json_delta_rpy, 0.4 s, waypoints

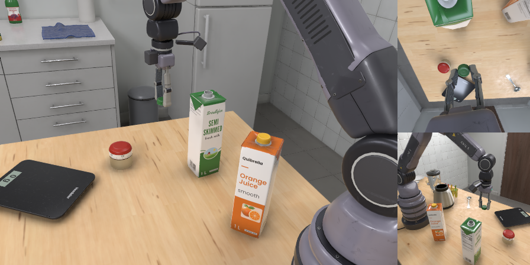R 448 196 1144, -1 0 -100, -95 -31 1, 26. Camera -237 324 1461, 82 -26 -51, -27 -96 5

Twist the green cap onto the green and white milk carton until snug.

{"arm": {"position": {"x": 19.0, "y": -79.0, "z": 31.9}, "rotation": {"roll": 0.1, "pitch": 0.0, "yaw": 30.8}, "grip": 0.00}}
